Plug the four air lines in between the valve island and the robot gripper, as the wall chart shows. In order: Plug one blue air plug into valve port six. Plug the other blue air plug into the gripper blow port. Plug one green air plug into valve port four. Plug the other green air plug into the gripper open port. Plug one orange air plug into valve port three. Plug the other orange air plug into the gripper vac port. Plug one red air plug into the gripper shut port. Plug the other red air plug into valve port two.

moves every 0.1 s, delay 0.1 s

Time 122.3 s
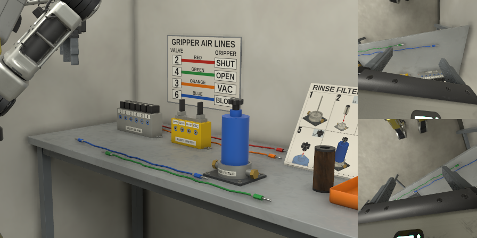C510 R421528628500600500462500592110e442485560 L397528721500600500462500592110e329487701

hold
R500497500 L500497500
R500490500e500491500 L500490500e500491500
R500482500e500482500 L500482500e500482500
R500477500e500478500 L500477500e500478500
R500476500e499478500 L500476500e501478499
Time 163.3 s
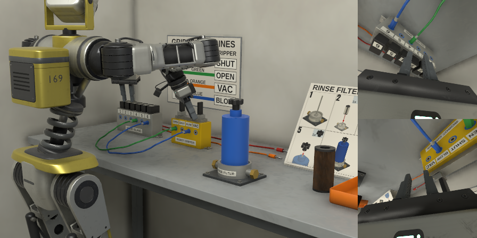C510 R516585722543590505488500599029e520521654 L445579793506596526402500522024e372529765

R528495478499518497500 L504495508501484500500e513498501
R528496478499518497500 L505496509501484500500e514498501
R528495479499519497500 L506496509502485500500
R528495479499519497500 L506498509502485501500
R528495479499518497500 L506498509501485501500
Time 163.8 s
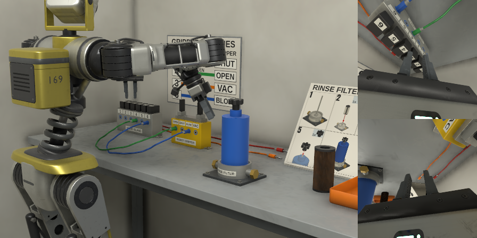C510 R530583712546588490521500598029e523521649 L448577797499596529400500495024e378528765

R528495479499518498500 L506499509501485500500
R528495479499518498500 L506499510502484500500
R527495479499519497500 L506500510502484500500
R527495479498519497500 L506500509501485500500
R528495479498518498500 L506501509501485501500
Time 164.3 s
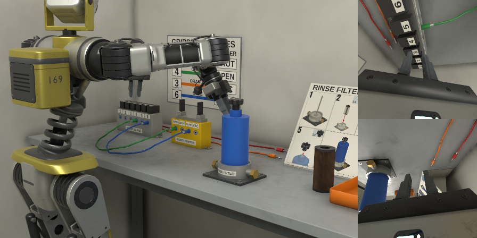C510 R547580699543585470557500582029e526520644 L451576802488595529407500462024e390528764

R528495479498518498500 L506501510501485501500
R527496480498518498500 L506501509501485501500
R524496482498516498500 L506500508501486500500
R521496485498514498500 L505500507501489500500
R515497489498510499500 L503501505501492501500
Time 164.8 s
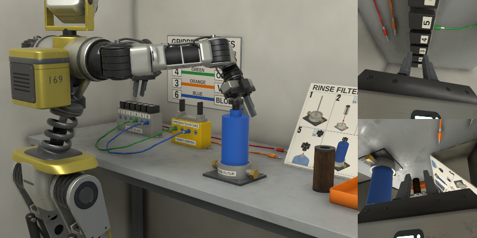C510 R560577689534583456579500561029e526521643 L454577807480594526420500440024e400528762

R509499493499506499500 L501501503501495501500
L500500502
R501500499
hold
hold
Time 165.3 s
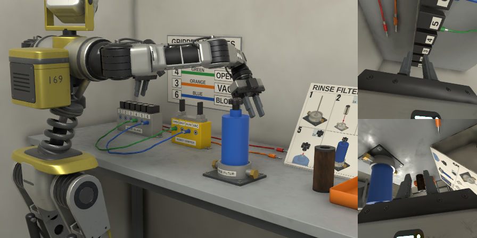C510 R565576685530582451585500552029e525521645 L455577809477594525425500433024e404528761

B501500500
B509500500
B524500499
L502502501 B538500498
B545500498
B542500498
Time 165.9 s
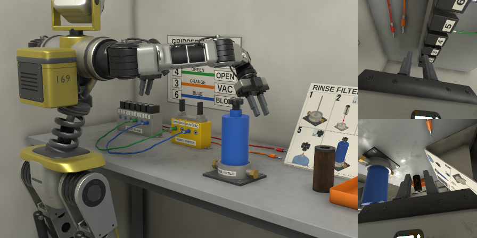C510 R572576691530582451585500552029e532521651 L462577815477594526425500434024e411528768

B530500498
B513500499
hold
hold
hold
